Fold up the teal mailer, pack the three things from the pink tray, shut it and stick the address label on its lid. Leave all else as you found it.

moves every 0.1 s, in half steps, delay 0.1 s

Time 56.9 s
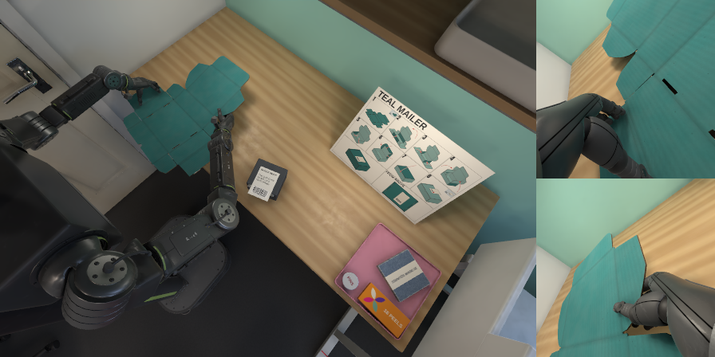C570 R446711397436529572577534555000t523548601i517558605m504538605r490546602l477548591e461668282 L367727428496600495435494424081t513510603i518411604m504408605r489410602l476412586e314670351

R511514510505502491500 L499504496m499505502
R516526516512502484500
R517536521517502476500 L497504495m499506501
R512542514518502474500t496509496i501498500m500499500 L495506495
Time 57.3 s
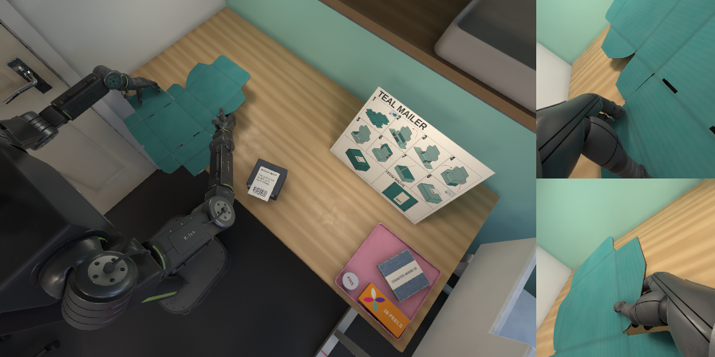C570 R448714399438529573579527556000t523548601i517558604m504538604r490546602l477548591e458669284 L367727428496600495435494424081t513510603i518411604m504408605r489410602l476412586e314669351

R505536507513502480500t499501499i500499500m499500500 L495508495500500500500m499506501
R500524498t500499500i500501500m500501500r500501500l500501500 L495512495502500498500m499506501
R498510498503502494500t499498500i500502500m500502500r500502500l500502500 L495518495505504495500
Rt498498500i500503500m501503500r500503500l500503500 L495522495507504493500m499507502
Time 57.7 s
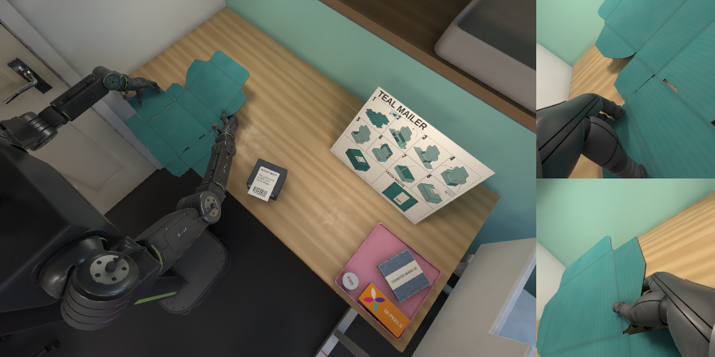C570 R450719401441530575581514557000t525547601i516558604m504538605r490547602l477548591e448670289 L367727428497600497434496425081t513510603i518411604m504409605r489410602l476412586e314670350

Rt498497500i500503500m500503500r500504500l500503500 L495522495505504495500
R498498500t494485502i500509500m500511500r500507500l500508500 L495520495502502498500m498507502
R496496497500500502500t490476502i501512500m500513500r500507500l500508500
R489488492501498504500t488473502i501513501m500513501 Lt499500500
